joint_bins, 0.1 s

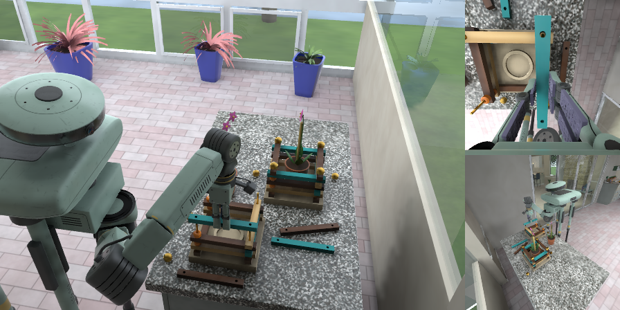R joints 67 118 -51 115 -46 108 67, 531 25 173, 0 0 -100, -2 -100 0, 19. Torso joints 611. Base. Camera 688 -748 967, -14 80 -59, 99 17 0

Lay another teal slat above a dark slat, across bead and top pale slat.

128 127 127 129 127 127 128 1 128 128 128 128
